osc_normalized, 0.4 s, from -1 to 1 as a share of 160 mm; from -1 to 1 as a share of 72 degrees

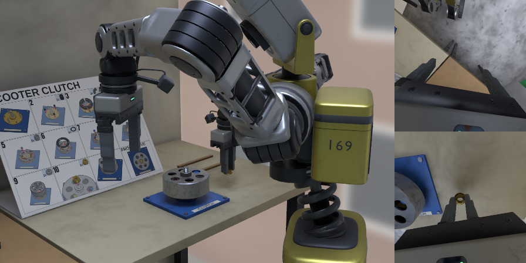R 253 -359 64, 0 0 -100, -40 -92 0, 21. L 318 248 297, 0 0 -100, 0 100 0, 110. Base. Camera -76 1138 618, 26 -92 -28, -96 -27 -1

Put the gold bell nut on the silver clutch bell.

[0.264, 0.381, 0.295, -0.003, -0.003, 0.157, 1.00, 0.000, 0.000, 0.000, 0.000, 0.000, 0.000, -1.00, 0.000, 0.000, 0.000]
